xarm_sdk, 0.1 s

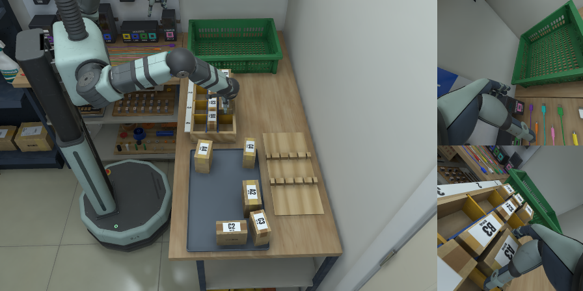R 556 -129 85, -3 0 -100, 35 94 -1, 81, tips 13 -13 102, 20 88 105, 5 86 105, -8 36 47. L 399 390 282, 1 0 -100, -88 -47 -1, 81, tips 13 10 103, 18 -89 104, 3 -89 105, -11 -90 102. Base. Camera 165 -1146 1098, 21 61 -77, 94 -33 0
right.set_servo_cartesian([555.7, -129.5, 84.7, -179.7, -1.4, 159.3])
right.set_gripper_position(850)
right.move_thumb(12.9, -13.1, 102.3)
right.move_index(20.1, 87.9, 104.5)
right.move_middle(5.4, 85.6, 105.4)
right.move_ring(-8.4, 36.5, 46.9)
left.set_servo_cartesian([398.5, 389.8, 281.9, -179.6, -0.4, -61.9])
left.set_gripper_position(850)
left.move_thumb(12.6, 10.3, 103.3)
left.move_index(17.7, -89.0, 104.3)
left.move_middle(3.4, -89.5, 105.3)
left.move_ring(-10.6, -90.1, 102.1)
base.move(0.0, 0.0, 0.0)

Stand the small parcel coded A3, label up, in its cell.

right.set_servo_cartesian([556.0, -129.2, 91.9, -179.7, -1.4, 159.3])
right.move_thumb(12.7, -13.1, 102.7)
right.move_index(20.1, 88.6, 104.2)
right.move_middle(5.3, 85.9, 105.3)
right.move_ring(-8.4, 36.6, 46.9)
left.set_servo_cartesian([398.6, 389.8, 281.9, -179.6, -0.4, -61.9])
base.move(0.0, -0.1, 0.0)
